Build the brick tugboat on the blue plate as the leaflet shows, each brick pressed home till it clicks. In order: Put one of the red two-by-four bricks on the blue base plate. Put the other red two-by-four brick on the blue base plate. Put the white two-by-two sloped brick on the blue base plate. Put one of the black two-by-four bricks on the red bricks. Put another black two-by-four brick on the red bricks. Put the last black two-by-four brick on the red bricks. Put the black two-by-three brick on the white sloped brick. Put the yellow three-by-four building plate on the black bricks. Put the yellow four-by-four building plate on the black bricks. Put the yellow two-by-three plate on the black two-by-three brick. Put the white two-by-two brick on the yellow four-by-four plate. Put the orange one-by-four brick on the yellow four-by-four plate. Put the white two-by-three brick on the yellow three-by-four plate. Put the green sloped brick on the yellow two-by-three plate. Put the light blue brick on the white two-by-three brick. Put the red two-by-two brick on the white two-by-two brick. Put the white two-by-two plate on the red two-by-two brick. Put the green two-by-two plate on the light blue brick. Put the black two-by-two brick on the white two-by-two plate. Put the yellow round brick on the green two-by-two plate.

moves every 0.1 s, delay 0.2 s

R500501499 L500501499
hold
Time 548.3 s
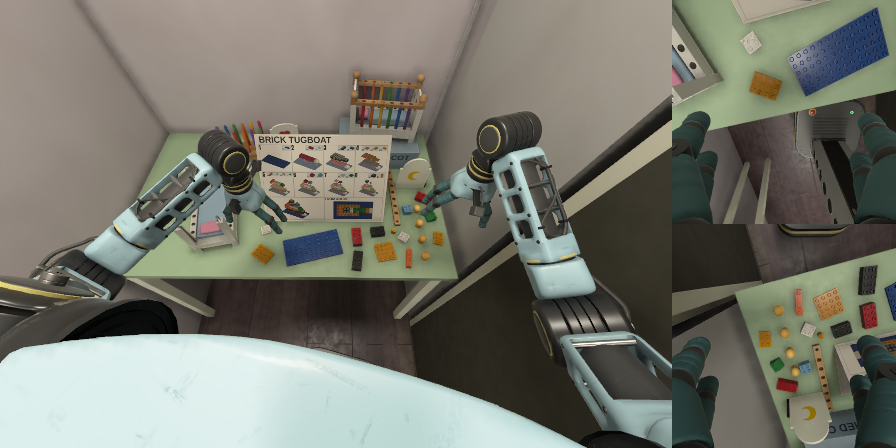C559 R575624334500600500403500525112t519434631i519566631m481566631r481434631e591594263 L455637337500600500597500476112t519566631i519434631m481434631r481566631e407594279 E514559

hold
R500500499 L500500499
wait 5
Rt500501500i500499500m500499500r500501500 L501501500501500500500t500499500i500501500m500501500r500499500
Rt500512500i500488500m500488500r500512500 L507501506506501497500t500488500i500512500m500512500r500488500
R500500499e504497500 L514500514512502494500
Rt500511500i500489500m500489500r500511500 L520498522518502491500t500489500i500511500m500511500r500489500
Rt500511499i500490499m500490499r500510499 L524496528522503489500t500489500i500511500m500511500r500489500
Rt500511497i500490499m500490499r500510499 L527492533526503487500t500489500i500511500m500511500r500489500
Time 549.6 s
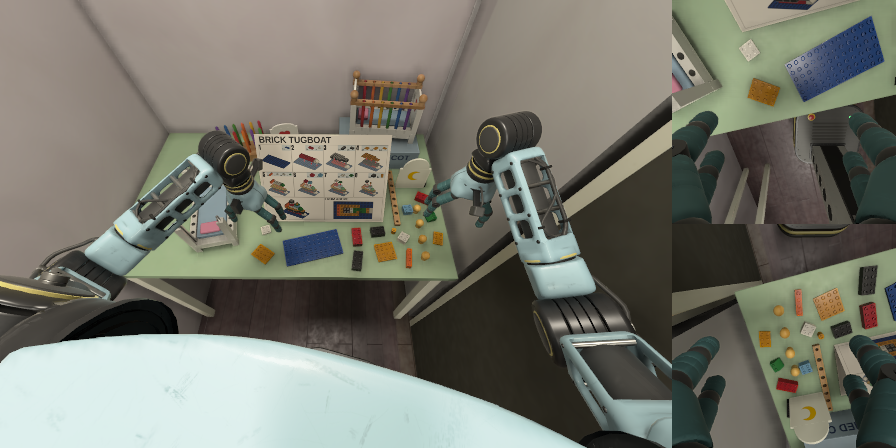C559 R575624334500600500403500525098t519444632i519557632m481557632r481443632e591594263 L457637339503600505597499475098t519557631i519442632m481442632r481558632e407594278 E514559

Rt500511492i500489495m500489495r500511495 L528486536530503486500t500489500i500511500m500511500r500489500
Rt500517483i500488487m500488487r500512487 L527478537534503485500t500489500i500511500m500511500r500489500
Rt500515484i500483483m500483483r500517483 L526470537537504485500t500489500i500511500m500511500r500489500
Rt500511488i500486485m500486485r500514485 L524460535540504486500t500494500i500511500m500511500r500489500
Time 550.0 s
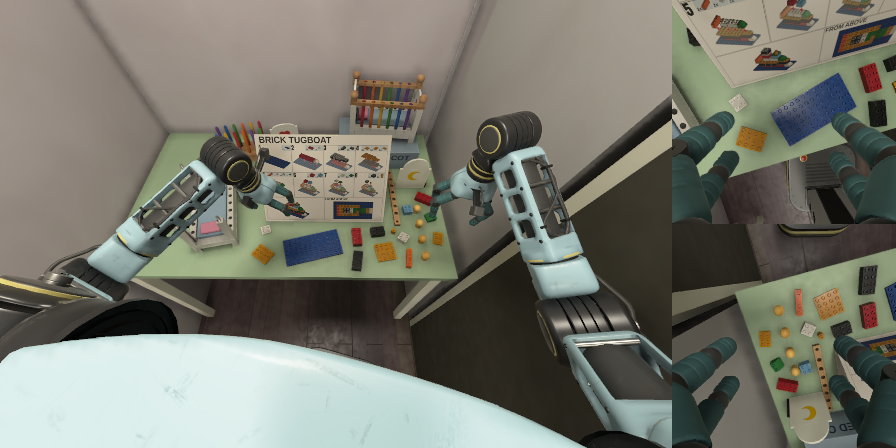C559 R575624334500600500403500525072t519457628i519545630m481545630r481455630e592594263 L465635350516594530595493471073t519544631i519454631m481454631r481546631e408596275 E514559

Rt500508493i500490489m500490489r500510489 L521453533542503486500t500495500i500505500m500505500r500495500
Rt500508496i500492493m500492493r500508493 L517444528544503487500t500497500i500505500m500505500r500495500e502510476
Rt500509498i500492496m500492496r500508496 L513437521546503487500t500492498i500511498m500511498r500489498e505512473
Rt500504499i500491498m500491498r500509498 L509430511548503488500t500499499i500502499m500502499r500498499e510515468
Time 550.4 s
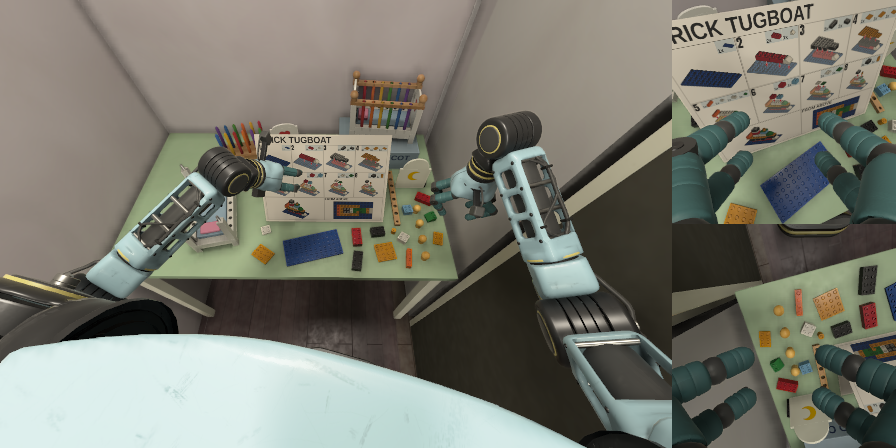C559 R575624334500600500403500525039t519474611i519528613m481528613r481472613e592594263 L474623363531570564593492464052t519534631i519466632m481466632r481534632e409599270 E514559

Rt500504499i500497498m500497498r500503498 L505425501548502489500e518518464
Rt500508496i500491494m500491494r500509494 L502422490549502490500t500502501e525520460
Rt500502499i500496498m500496498r500504498 L499421480549502490500e532521459
Rt500504497i500491495m500491495r500509495 L497423468549502490500r500500501e536520458
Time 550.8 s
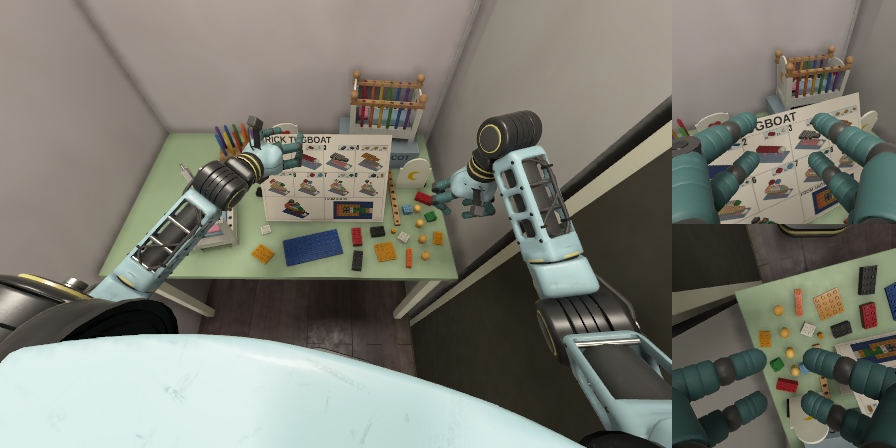C559 R575624334500600500403500525023t519481609i519520609m481520609r481480609e592594263 L478600369541525588591499458044t519530630i519470631m481470631r481530631e411603261 E514559

Rt500497502i500501503m500501503r500499503 L494425458548501491500e538517460
Ri500503503m500503503r500497503 L493429448548501491500
L492435441547502491500
L492443435545503491500
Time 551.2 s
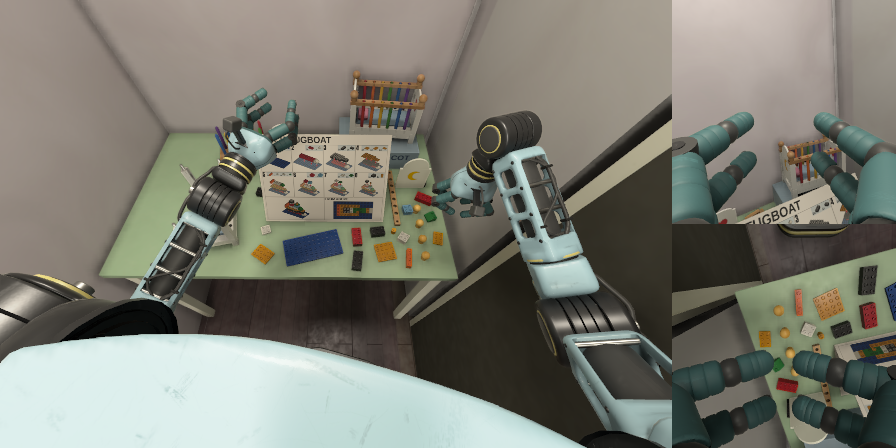C559 R575624334500600500403500525012t519486607i519513606m481513606r481487606e592594263 L477573361543473586590511459046t519531631i519469631m481469631r481531631e421609248 E514559

L491450430543503491500
L490458428541503491500
L489465428538504491500e517500481
L488473431535504492500e514499484
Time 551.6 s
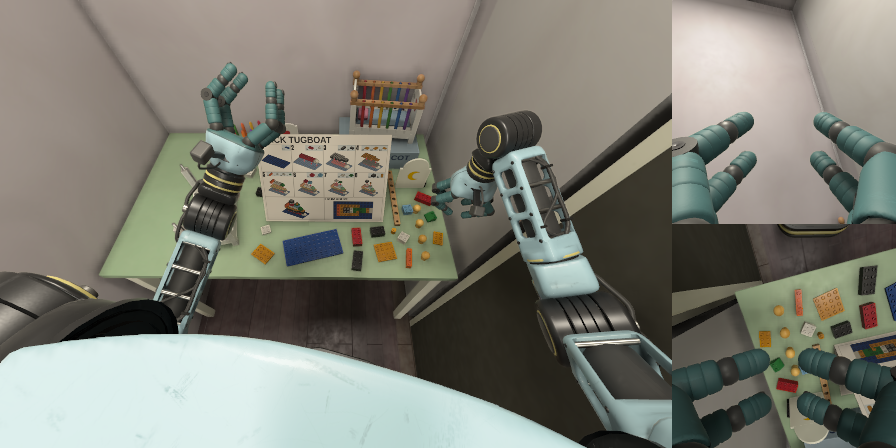C559 R575624334500600500403500525018t519483609i519517609m481517609r481483609e592594264 L475552341540432561591522465046t519531631i519469631m481469631r481531631e430611238 E514559

L488479436532504493500e511498487
R500500499 L489486442528504493500
L490491451524504494500
L493495466517503495500
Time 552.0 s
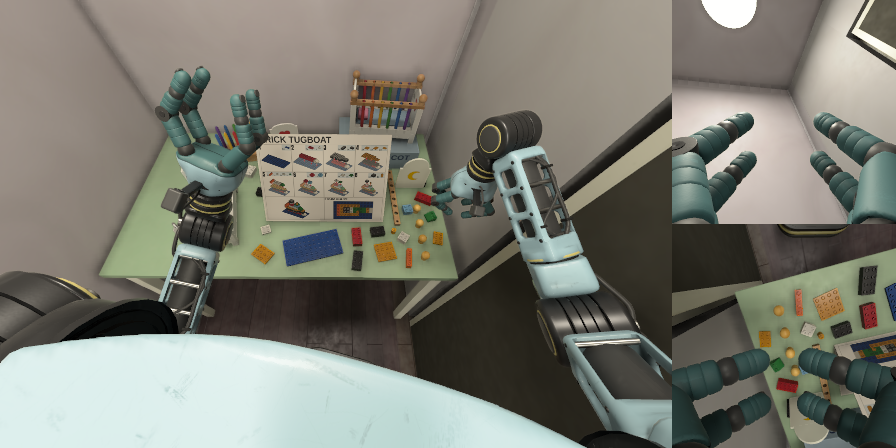C559 R575624334500600500403500525018t519483609i519517609m481517609r481483609e592594264 L471541319535411528592526471046t519531631i519469631m481469631r481531631e435610231 E514559

hold
hold
hold
L500501498
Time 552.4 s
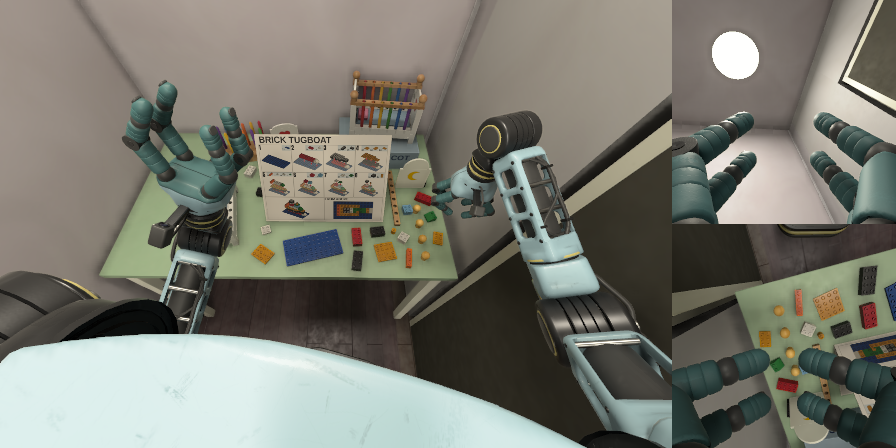C559 R575624334500600500403500525018t519483609i519517609m481517609r481483609e592594264 L469539306530405508592527473046t519531631i519469631m481469631r481531631e436610229 E514559

hold
hold
hold
R500501498 L500501498
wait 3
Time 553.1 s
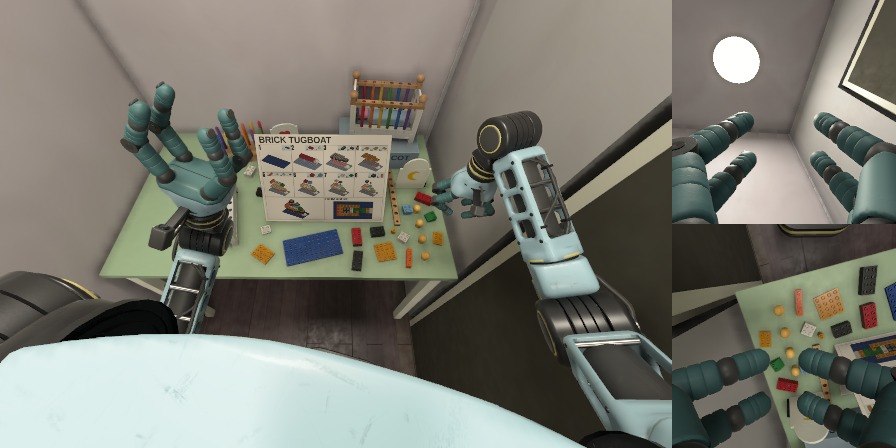C559 R575624334500600500403500525018t519483609i519517609m481517609r481483609e592594263 L469539305530405507593527473046t519531631i519469631m481469631r481531631e436610229 E514559

hold
R499501499 L499502499
R499504499e500504500 L499505499e501504499
R499511499e500510500 L500511499e501510499
R500519499e501518500 L500518499e500518499
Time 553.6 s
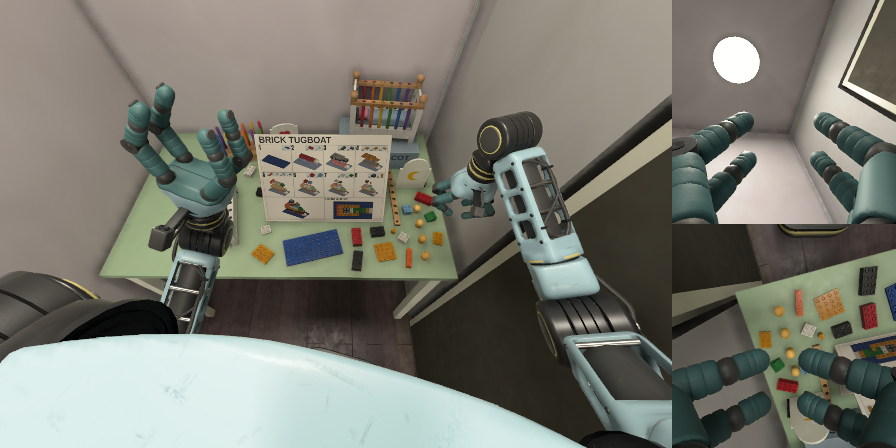C559 R575624333500600500403500525018t519483609i519517609m481517609r481483609e592594263 L468539305530405507593527473046t519531631i519469631m481469631r481531631e436610229 E514559

R500526500e501524500 L500526499e500523499
R500533500e500528499 L500533499e499526498
R500532500e500529499 L500533499e500527498
R500532499e500529499 L500532499e500527499
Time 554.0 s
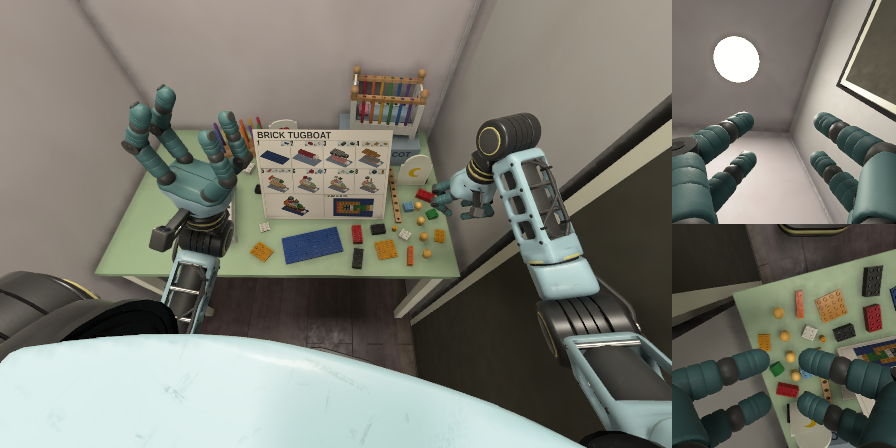C559 R575624333500600500403500525018t519483609i519517609m481517609r481483609e592593263 L468539305530405507593527473046t519531631i519469631m481469631r481531631e436609229 E514559

R500528499e500527500 L500528499e500527500
R500527499e500527500 L500527499e500527500
R500526499e500527500 L500527499e500527500
R500526499e500527500 L499527499e500527500
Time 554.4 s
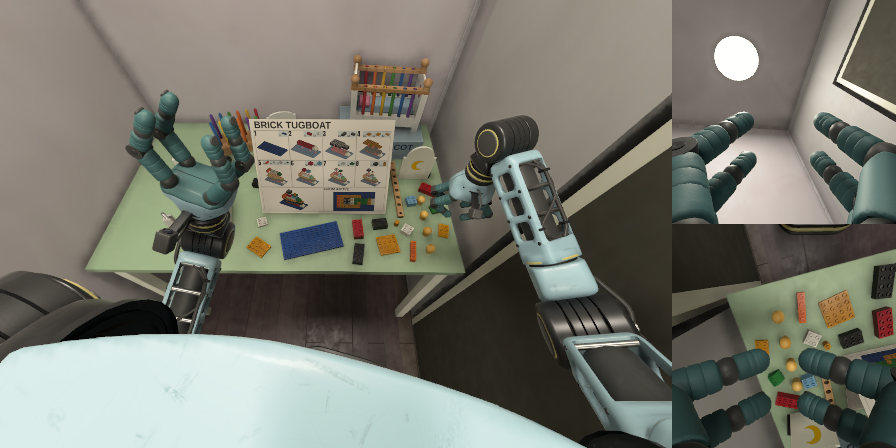C559 R575626334500600500403500525018t519483609i519517609m481517609r481483609e592593263 L469541305530405507593527473046t519531631i519469631m481469631r481531631e436609228 E514559

R500528499e500527500 L499528499e500527499
R500528499e500527500 L500527499e500527499
R500528499e500527500 L500528499e500527499
R500527499e500527500 L500527499e500527500
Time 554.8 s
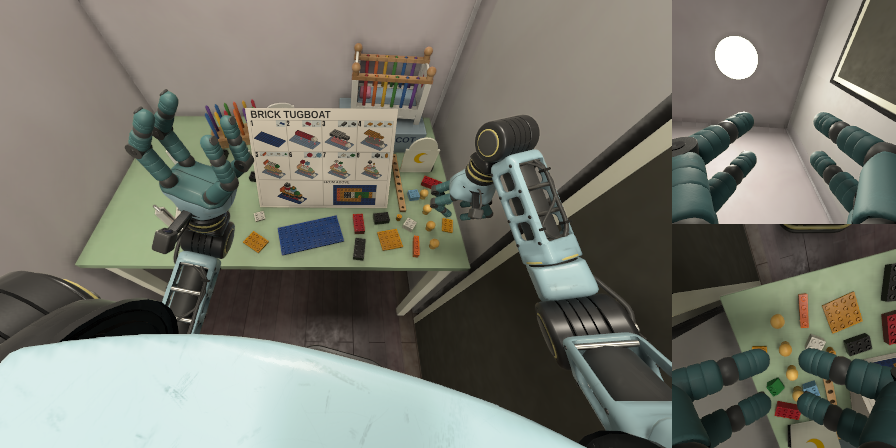C559 R575625333500600500403500525018t519483609i519517609m481517609r481483609e592593263 L468541305530405507593527473046t519531631i519469631m481469631r481531631e436609228 E514559

R500524499e501526501 L500524499e499527500
R499519499e501524502 L500519499e499526501
Le500518501
hold
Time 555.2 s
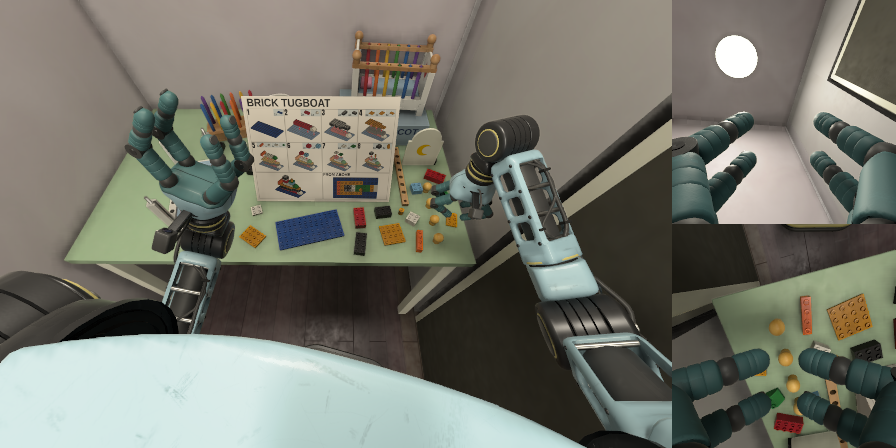C559 R576625333500600500403500525018t519483609i519517609m481517609r481483609e592593263 L468540305530405507593527473046t519531631i519469631m481469631r481531631e436609228 E514559

hold
R500502499
hold
hold
hold
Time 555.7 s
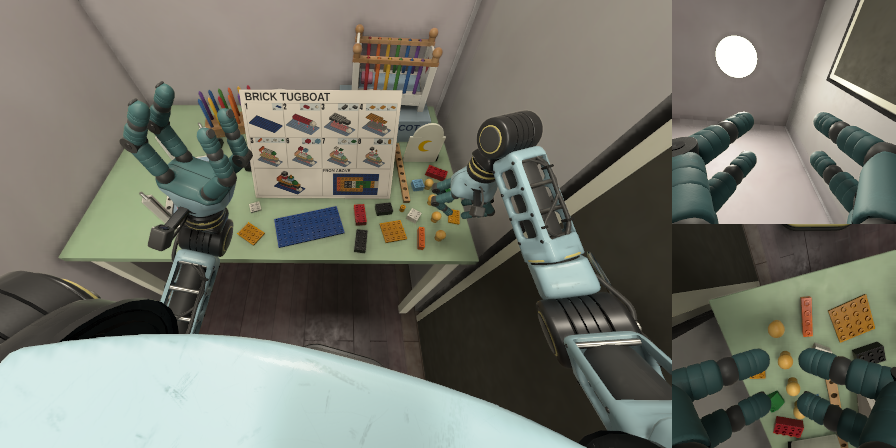C559 R575624333500600500403500525018t519483609i519517609m481517609r481483609e592594263 L469539305530405507593527473046t519531631i519469631m481469631r481531631e436610229 E514559

B500500502
B502501510
B505503522
B507505535
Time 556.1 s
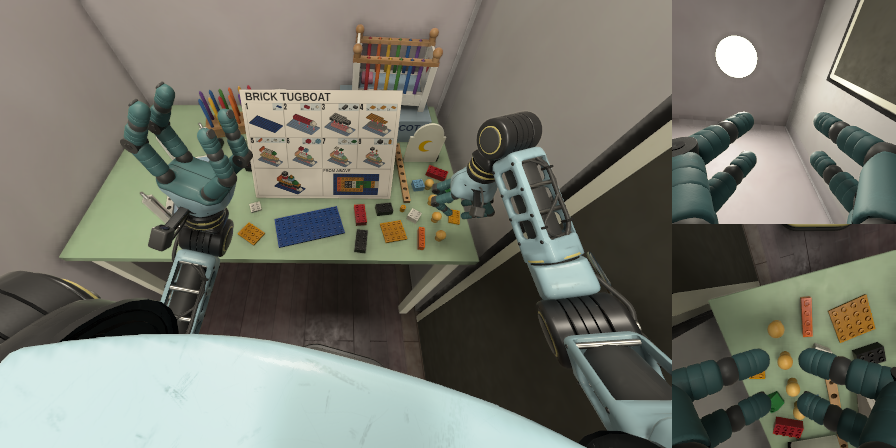C559 R575624333500600500403500525018t519483609i519517609m481517609r481483609e593594263 L469539305530405507593527473046t519531631i519469631m481469631r481531631e436610229 E514559

B509507546
B511508556
B513510564
B515511571
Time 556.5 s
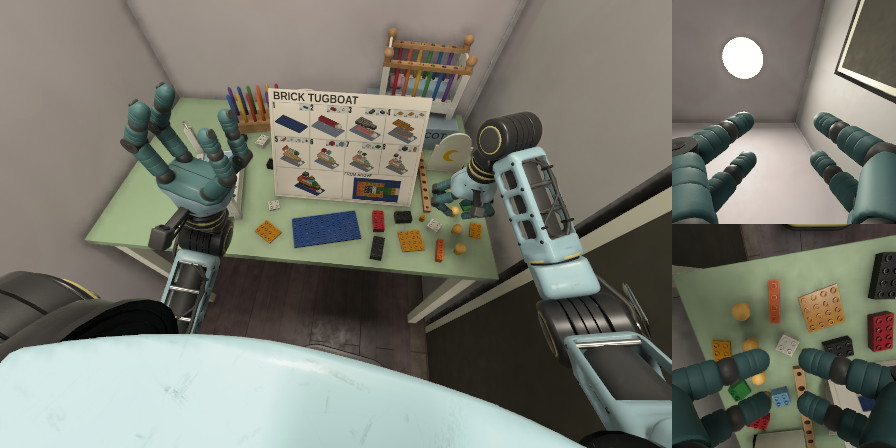C559 R575624333500600500403500525018t519483609i519517609m481517609r481483609e593594261 L469539305530405507593527473046t519531631i519469631m481469631r481531631e437610229 E514559

B516511576
B516511580
B516512581
L499501498 B516512579
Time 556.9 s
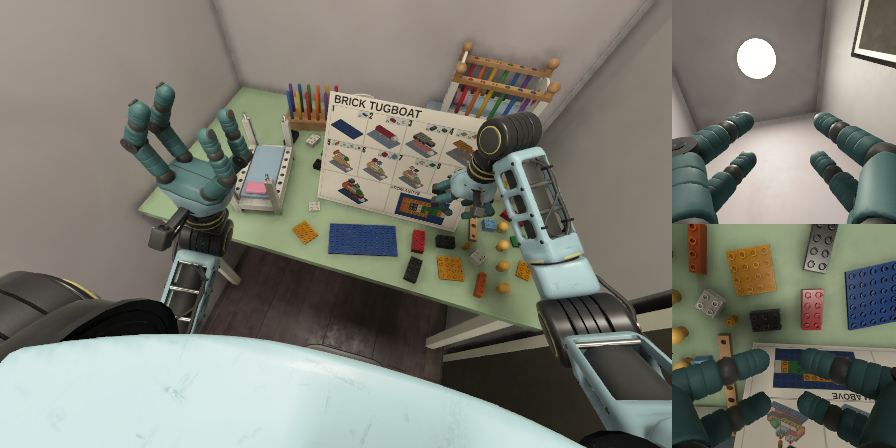C559 R575624333500600500403500525018t519483609i519517609m481517609r481483609e594594259 L469539305530405507593527473046t519531631i519469631m481469631r481531631e437610230 E514559

B515512576
B514511571
B512509564
B511508555
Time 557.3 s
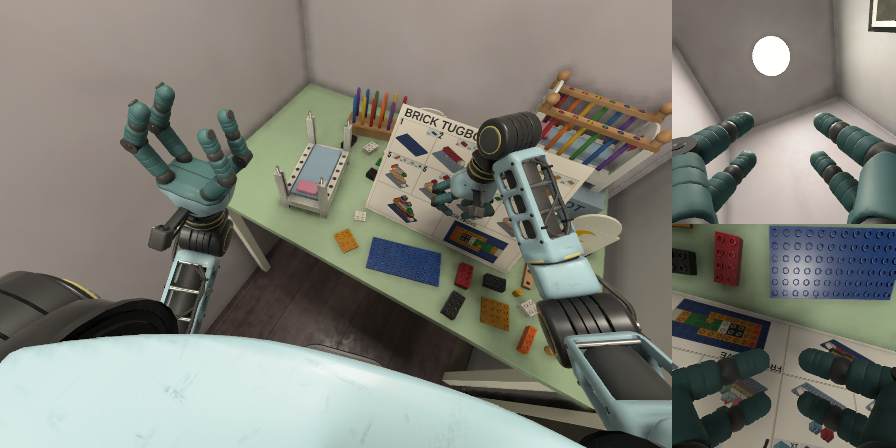C559 R575624333500600500403500525018t519483609i519517609m481517609r481483609e594594260 L468539305530405507592527473046t519531631i519469631m481469631r481531631e437610229 E514559

B509506545
B507505533
B504503521
B502501509
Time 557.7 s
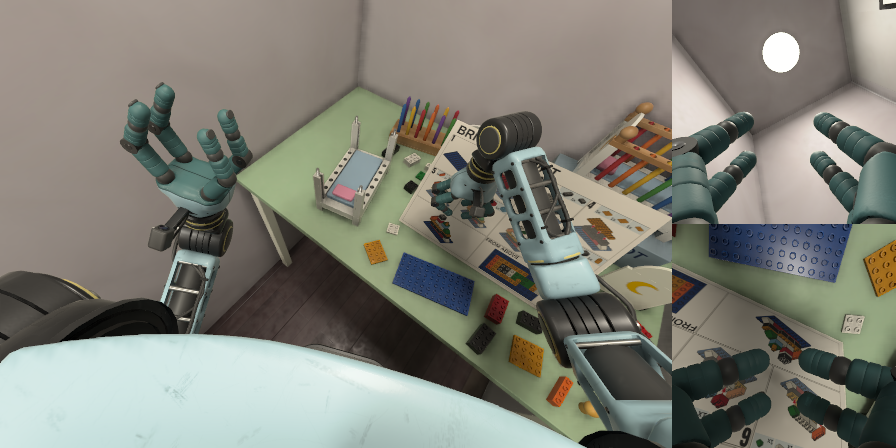C559 R576624333500600500403500525018t519483609i519517609m481517609r481483609e593594262 L468539305530405507593527473046t519531631i519469631m481469631r481531631e437610229 E514559

hold
hold
hold
hold
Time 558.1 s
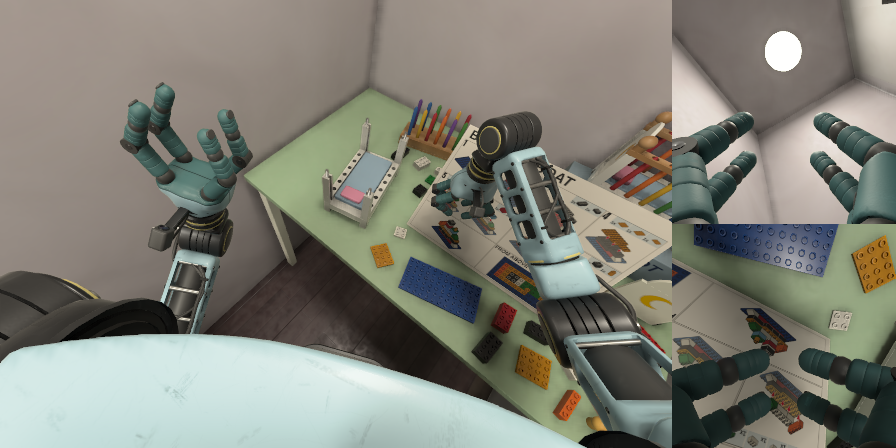C559 R575624333500600500403500525018t519483609i519517609m481517609r481483609e592594263 L468539305530405507592527473046t519531631i519469631m481469631r481531631e436610229 E514559

R501493498e506496501
R503488494500501500500e513492499
R509491485500503500500e523492491
R515502475500506500500e532494478
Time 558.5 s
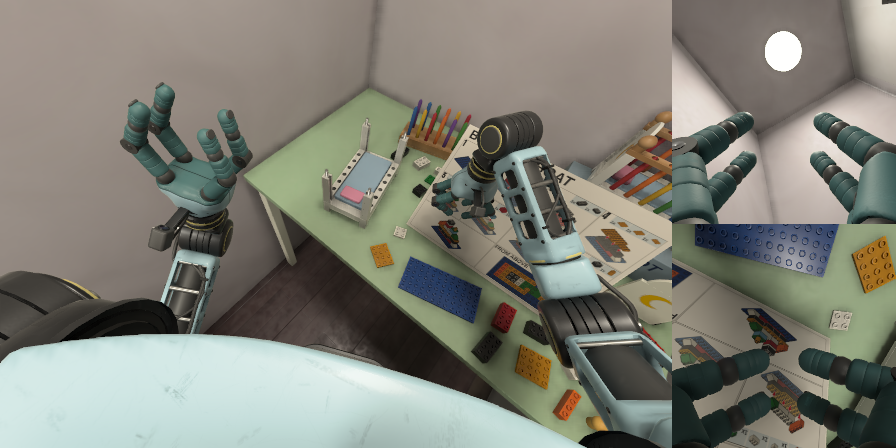C559 R576623333500600500403500525018t519483609i519517609m481517609r481483609e593593263 L468539305530405507593527473046t519531631i519469631m481469631r481531631e436610229 E514559

R523516461500509500500e544494461
R530527449500512500500e553489447
R535534440499513501500e551488436
R537536435499514501500
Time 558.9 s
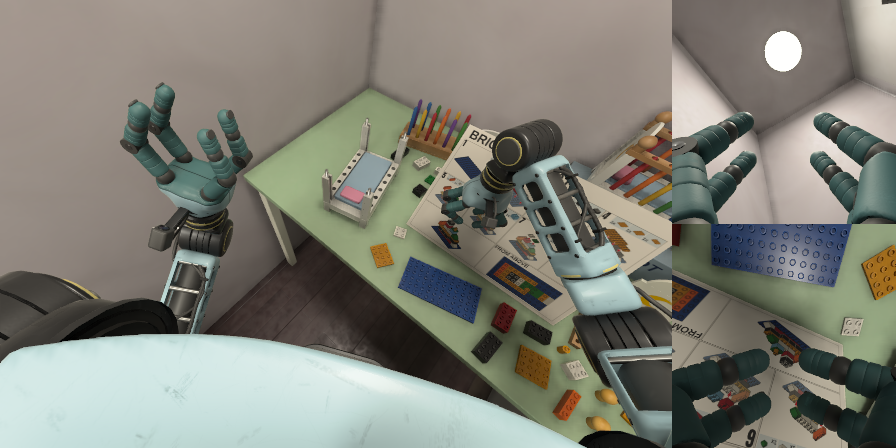C559 R582625323501600501406500533018t519483609i519517609m481517609r481483609e607591253 L468539305530405507592527473046t519531631i519469631m481469631r481531631e436610229 E514559

R538537434499515501500
R538536434499515500500
R537535437499514500500
R535534441499513500500
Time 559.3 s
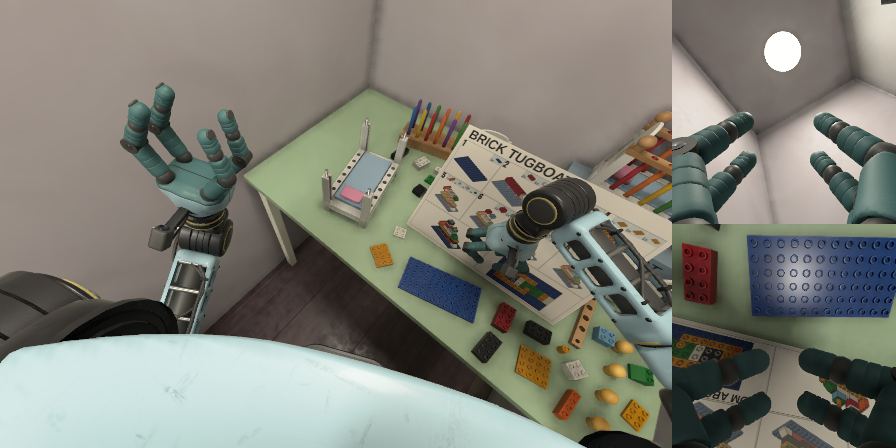C559 R593635305500600501412500547019t519483609i519517609m481517609r481483609e617588236 L468539305530405507592527473046t519531631i519469631m481469631r481531631e436610229 E514559

R529532450500511500500
R523530460500509500500
R514528474
R508526485499503500500
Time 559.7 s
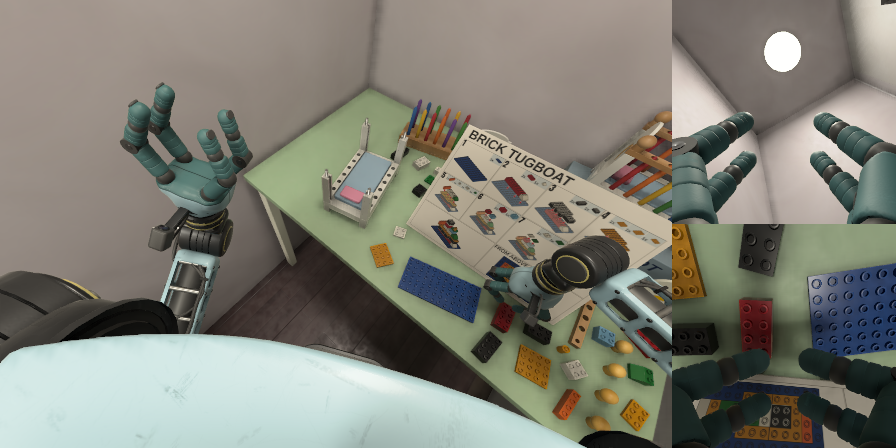C559 R604646286500600500419500559019t519483609i519517609m481517609r481483609e625578216 L468539305530405506592527473046t519531631i519469631m481469631r481531631e436610229 E514559

R504518494
R501510498
hold
hold
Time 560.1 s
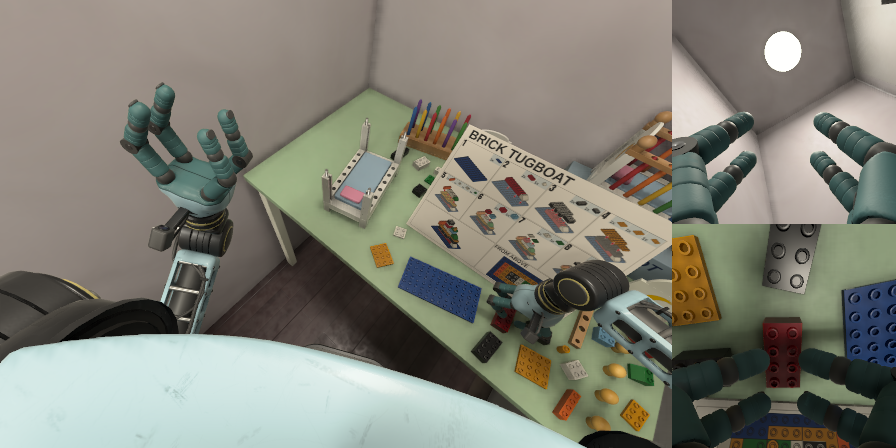C559 R607654281500600500422500562019t519483609i519517609m481517609r481483609e625574211 L468539305530405507592527473046t519531631i519469631m481469631r481531631e436610229 E514559

hold
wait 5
R500506500
R499510500501500499500
R499511500
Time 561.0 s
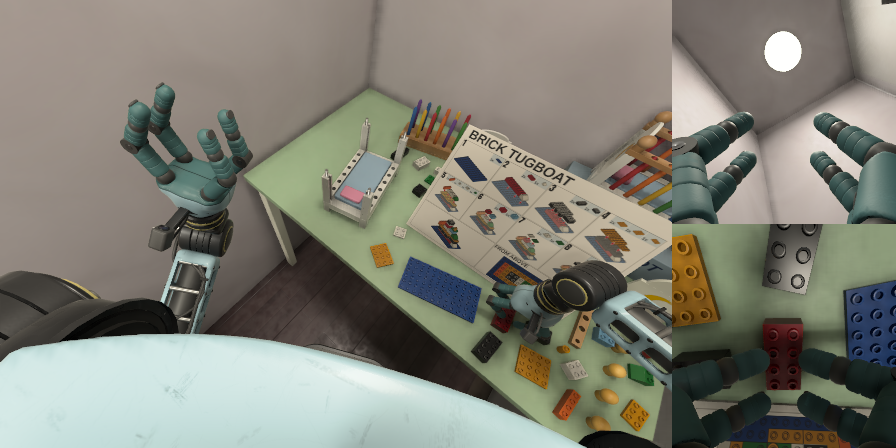C559 R607654281500600500422500562019t519483609i519517609m481517609r481483609e625575211 L468539305530405507593527473046t519531631i519469631m481469631r481531631e436610229 E514559

R499510500
R500507500
R500506499
hold
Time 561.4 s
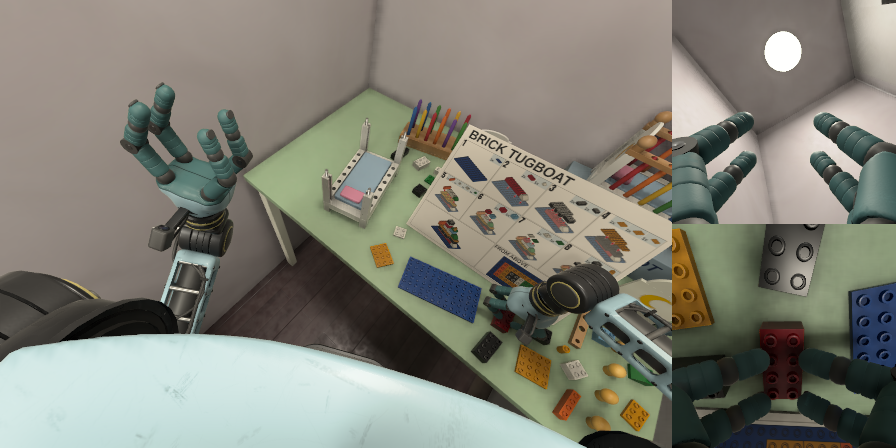C559 R606657281500600500422500562019t519483609i519517609m481517609r481483609e624577211 L468539305530405507593527473046t519531631i519469631m481469631r481531631e436610229 E514559

hold
hold
Rt500504500i500495500m500495500r500505500
Rt500504498i500494497m500494497r500506497
Rt500503500i500496500m500496500r500504500
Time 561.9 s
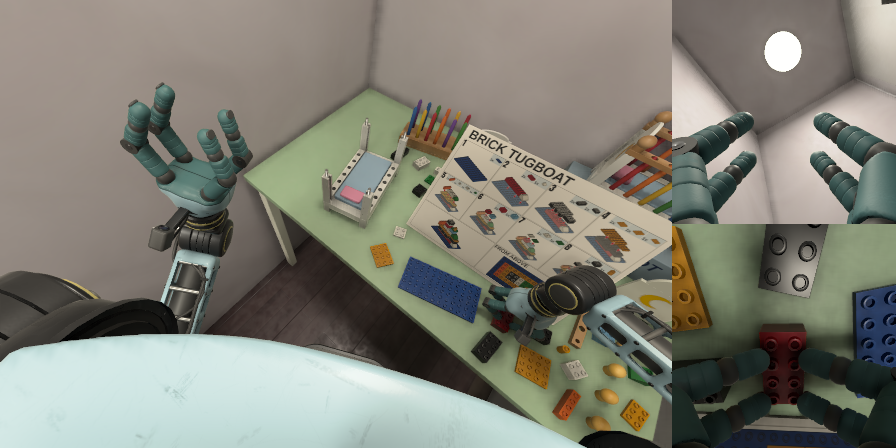C559 R606658281500600501422500562019t519483609i519517609m481517609r481483609e624577211 L468539305530405507593527473046t519531631i519469631m481469631r481531631e436610229 E514559

Rt500502499i500497498m500496498r500504498
Rm500495497r500505497
R500499500t500502498i500496497m500495496
R500496500t500503498m500494496r500506496
R500490500t500503497i500495496m500493495r500507495
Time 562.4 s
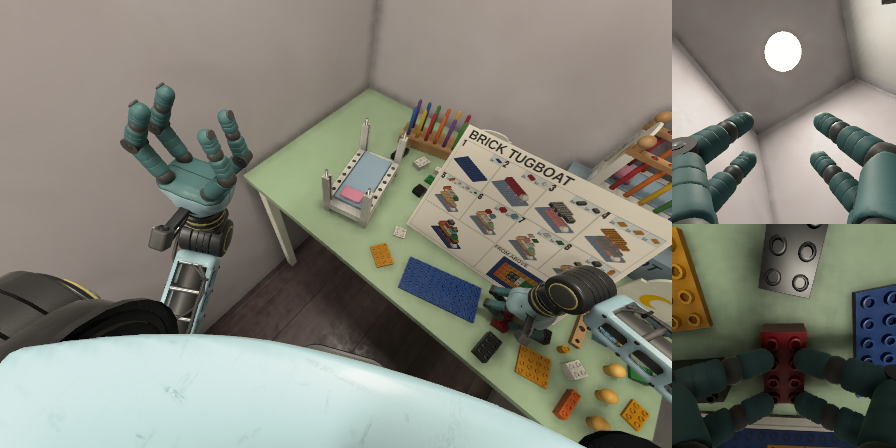C559 R607658281501600501422500562013t519486609i519514609m481515609r481485609e624577211 L468539305530405507593527473046t519531631i519469631m481469631r481531631e436610229 E514559

R499485500t500504497i500494496
R500483500i500493495m500492494r500508494
R499484500
R499489500t500505497i500492495m500491494r500509494
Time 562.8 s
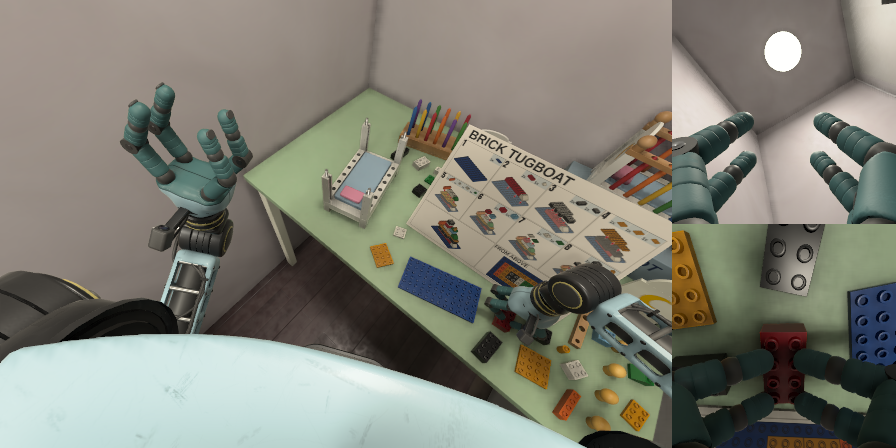C559 R606655281501600501422500562013t519486608i519514608m481515609r481485609e625575211 L468539305530405507593527473046t519531631i519469631m481469631r481531631e436610229 E514559

hold
Rt500506496i500491494m500490493r500510493
hold
hold
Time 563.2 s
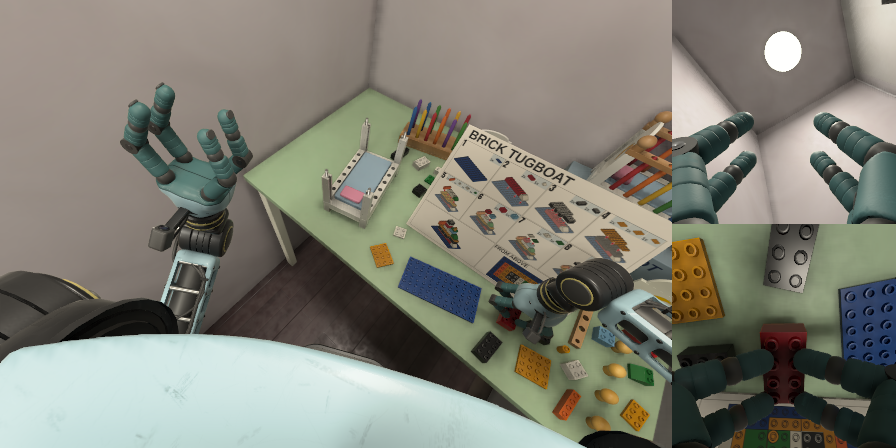C559 R606651281501600501422500562013t519486608i519514608m481515609r481485609e626572211 L468539305530405507593527473046t519531631i519469631m481469631r481531631e436610229 E514559

R498491500500503500500
R495481502500508500500
R488479506500518500500
R481484510500529500500
R473493514500540501500i500490493m500489492r500511492
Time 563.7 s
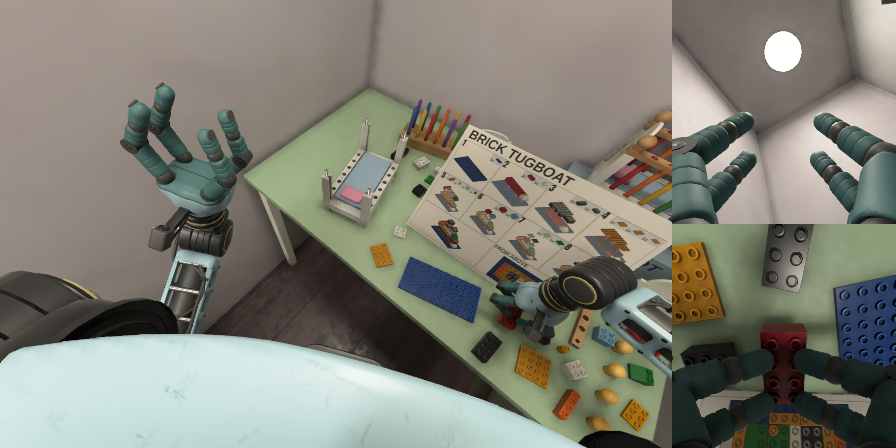C559 R606648281501600501424500564013t519486608i519514608m481515609r481485609e627571211 L468539305530405507593527473046t519531631i519469631m481469631r481531631e436610229 E514559

R468499517500548500500t500507495i500489492m500487490r500513490
R464503519500553500500t500508494i500487490m500486489r500514489
R463504519500555500500m500485488r500515488
R464505519500554500500
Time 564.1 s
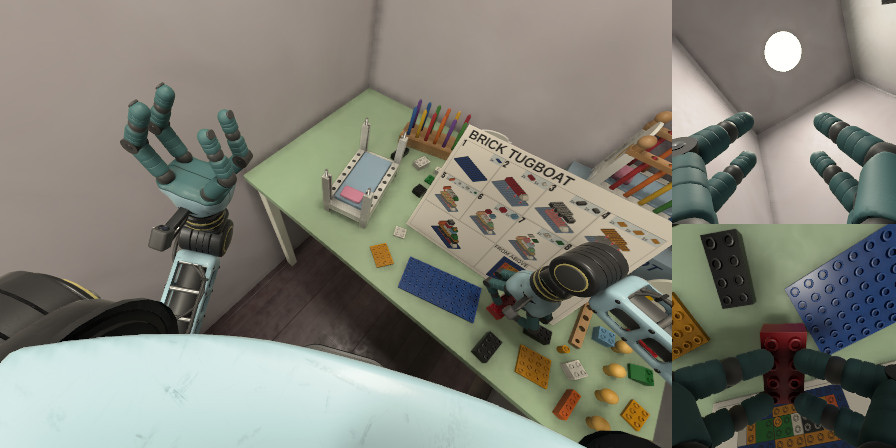C559 R599644285500600500454500589012t519486608i519514608m481515609r481485609e624579214 L468539305530405507593527473046t519531631i519469631m481469631r481531631e436610229 E514559

R466506517500551501500
R470511515501544500500
R476517512501535500500
R484523508501523500500
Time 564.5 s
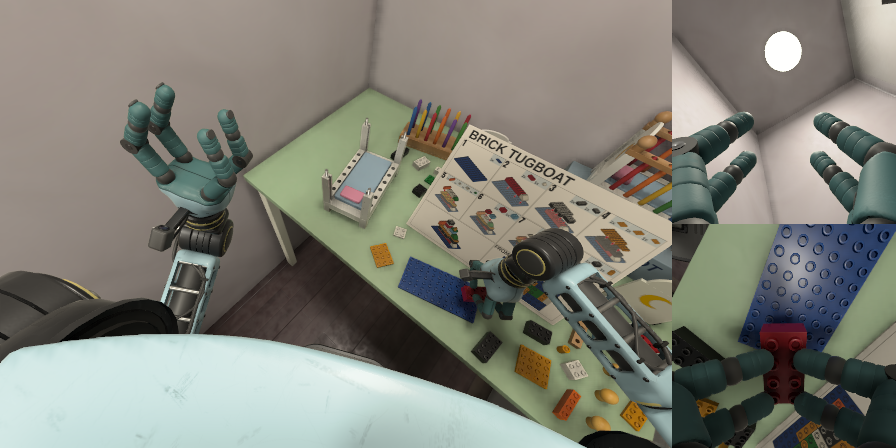C559 R587646291500600499513501599012t519486608i519514608m481515609r481485609e614593221 L468539305530405507593527473046t519531631i519469631m481469631r481531631e436610229 E514559

R491524504500514500500
R496518501
R498510500
Rt500506496i500491493m500489491r500511491
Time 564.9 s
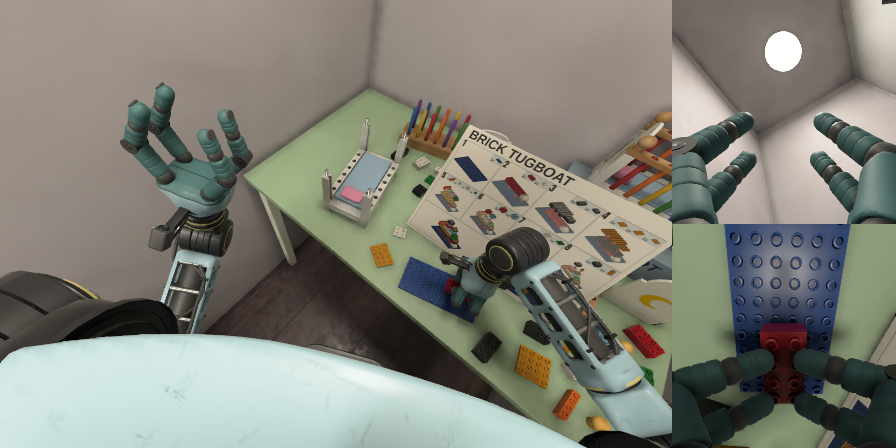C559 R581652295500600500544500590012t519486608i519514608m481515609r481485609e607600223 L468539305530405507593527473046t519531631i519469631m481469631r481531631e436610229 E514559

Ri500491494m500489492r500511492
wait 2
R499503500
R498505500501501499500
R498506500
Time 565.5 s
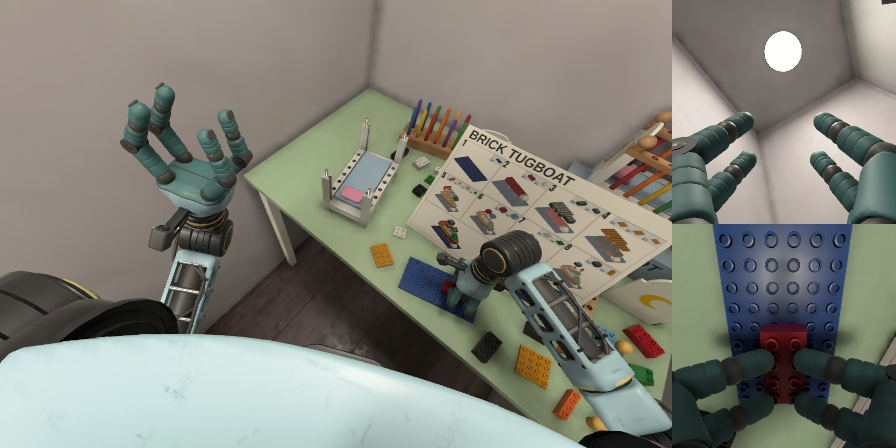C559 R580654295500600500546500589012t519486608i519514608m481515609r481485609e606601223 L468539305530405507593527473046t519531631i519469631m481469631r481531631e436610229 E514559

R499505500
hold
R501502501
R501502500
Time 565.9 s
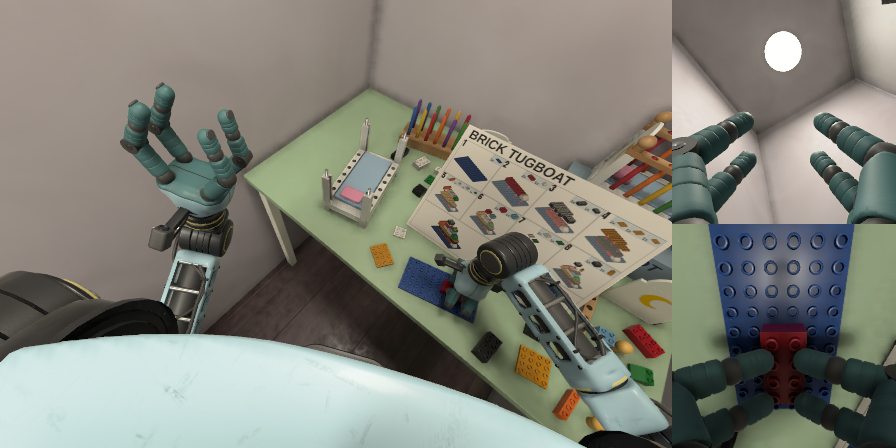C559 R580655295501600500547499588012t519486608i519514608m481515609r481485609e605601223 L468539305530405507593527473046t519531631i519469631m481469631r481531631e436610229 E514559

R501502499
R501502498
R500502497i500490493m500488491r500512491
R499502498t500507495i500489491m500487489r500513490
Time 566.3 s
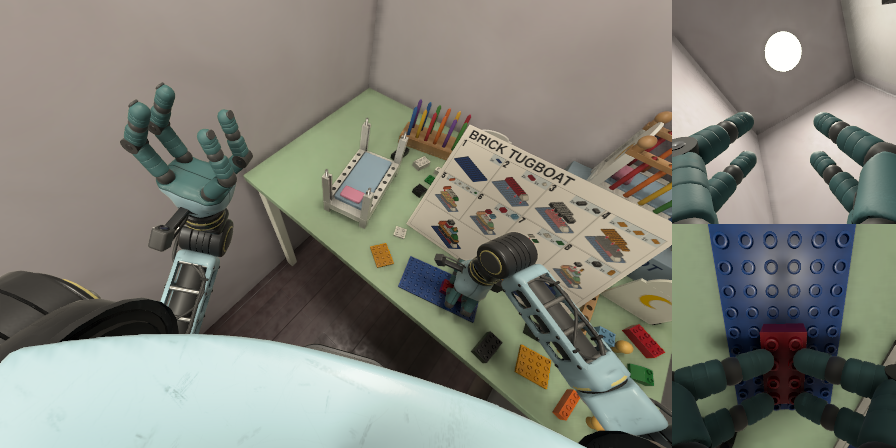C559 R580656295501600500547499588012t519486608i519514608m481515609r481485609e605601223 L468539305530405507593527473046t519531631i519469631m481469631r481531631e436610229 E514559

R498502499t500508495i500487490m500485488r500514489
R497502500t500508494r500515488
R498502501m500485487
R499502502
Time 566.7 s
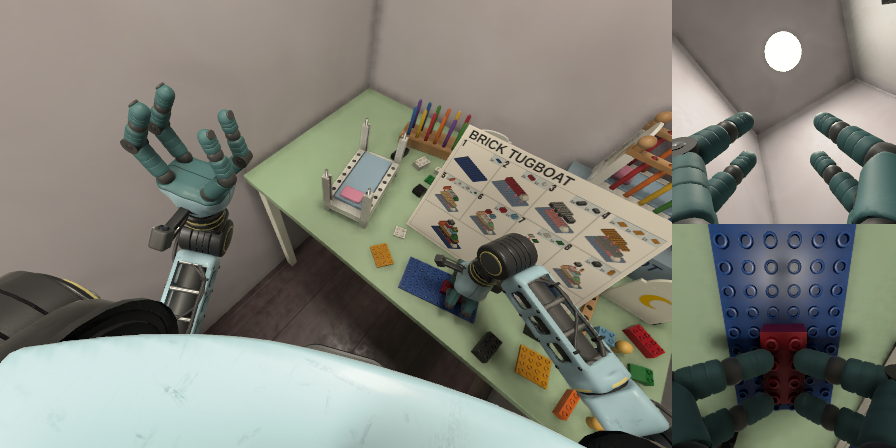C559 R580656295501600500547499588012t519486608i519514608m481515609r481485609e605601223 L468539305530405507593527473046t519531631i519469631m481469631r481531631e436610229 E514559

R500502502
R501503501
R501503499
R501507499
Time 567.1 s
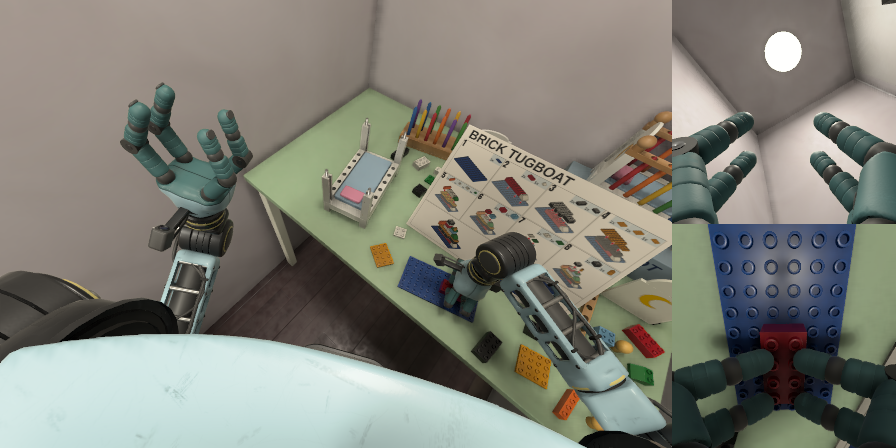C559 R580656296501600500547499588012t519486608i519514608m481515609r481485609e605601224 L468539305530405507593527473046t519531631i519469631m481469631r481531631e436610229 E514559

R501511499500500501500
R501514499
R501516499t500509494i500486489m500484486r500516487
Rt500511492i500484487m500483486r500517486
Ri500483486m500481486r500518486
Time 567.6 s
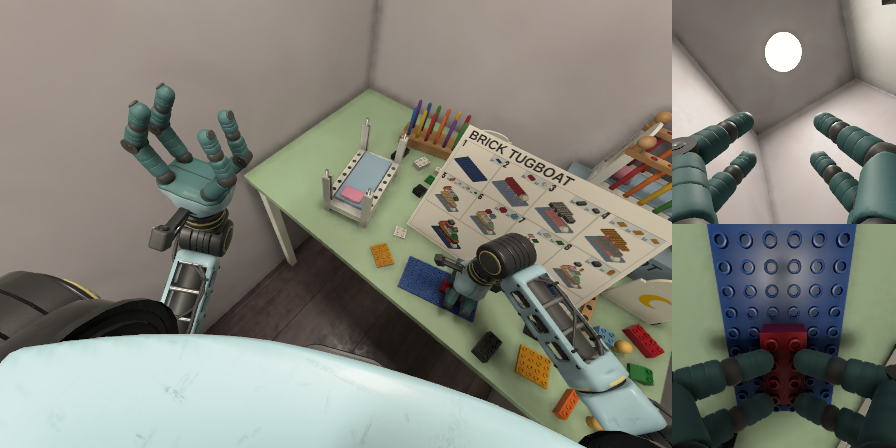C559 R580656296500600501547499588013t519486608i519514608m481515608r481485608e605601224 L468539305530405506593527473046t519531631i519469631m481469631r481531631e437610229 E514559

R501507499t500512491i500482485m500480485r500519485
R501502498i500481484m500480484r500520484
R501501499
R501500499
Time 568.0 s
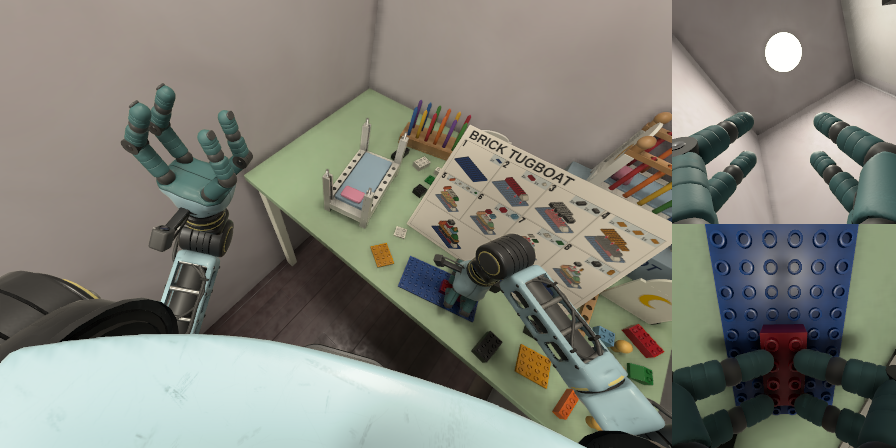C559 R580657296501600501547499588012t519486607i519514608m481515608r481485607e605602224 L469539305529405507593527473046t519531631i519469631m481469631r481531631e437610229 E514559

hold
Ri500483485m500482485r500519485
Rt500509494i500486490m500485490r500515490
Ri500487490m500486490r500514490
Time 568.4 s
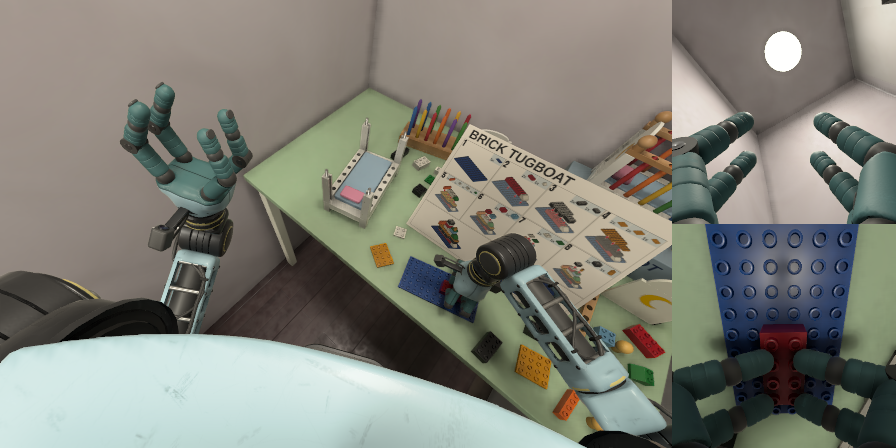C559 R580656295501600500547499588012t519486608i519514608m481515608r481485608e605601223 L468539305530405507593527473046t519531631i519469631m481469631r481531631e436610229 E514559

Rt500508494
Ri500488491
Rt500504498i500493496m500493496r500508496
Rt500500501i500500501m500500501r500500501
Rt500498500i500502500m500502500r500498500
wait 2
Rt500498500i500502500m500501500r500499500
R500499499t500499501
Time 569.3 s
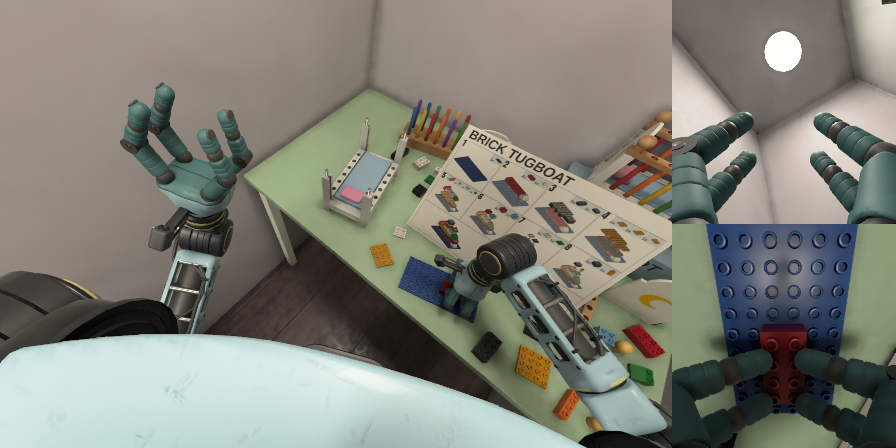C559 R580656295500600500547500588016t519484608i519515608m481517608r481483608e605601223 L468539305530405507593527473046t519531631i519469631m481469631r481531631e436610229 E514559

R500495499t500499501i500502501m500501501r500499501
R502486499i500501501m500500501r500500501
R505474499500501500500
R516461499499503500500
R532450498499506500500
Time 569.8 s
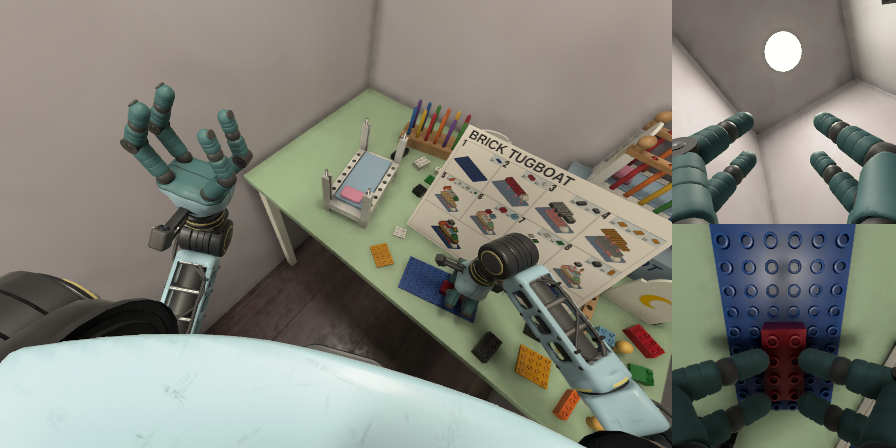C559 R580655295500600501547499588019t519483609i519517609m481517609r481482609e606601223 L468539305530405507593527473046t519531631i519469631m481469631r481531631e436610229 E514559

R550446496499509500500e531471495
R565447493500512500500e542455489
R573450491500514500500e542448484
R577452488500515500500e538444480
